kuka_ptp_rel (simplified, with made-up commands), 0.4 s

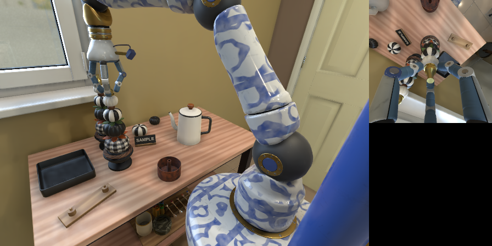R joints -5 31 28 65 -13 87 -68, 543 194 1067, 0 1 -100, -14 99 1, 34, tips 0 -25 146, 22 13 146, -22 12 146. Torso joints 468. Base. Camera -50 359 1258, 68 -56 -47, -62 -78 4

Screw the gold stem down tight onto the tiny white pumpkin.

PTP_REL {A1 4.92, A2 1.66, A3 9.30, A4 -0.04, A5 -5.27, A6 1.10, A7 -42.57}
GRIP(34.0)
